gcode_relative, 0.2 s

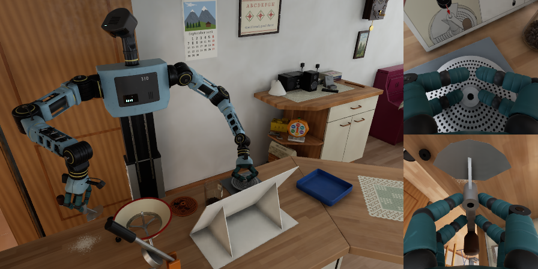R 494 -329 1120, -11 -22 -97, 89 -46 0, 17, tips 19 -17 130, 19 16 130, -19 13 129, -19 -12 129. L 452 399 944, 68 -30 -67, -41 -91 0, 6, tips 19 13 106, 19 -9 104, -19 -17 108, -19 17 108. Base. Camera 1368 -198 1765, -83 34 -45, 40 92 -4

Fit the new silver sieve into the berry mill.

T1 G91 G1 X0.0 Y0.0 Z0.0 A0.0 B0.0 C0.0 S1.9
T2 G91 G1 X-0.2 Y-0.1 Z0.8 A0.0 B0.0 C0.0 S6.2
T2 M100 (index) 0.0 -0.9 0.5
T2 M100 (middle) 0.0 -1.1 0.3
T2 M100 (ring) 0.0 1.0 0.4
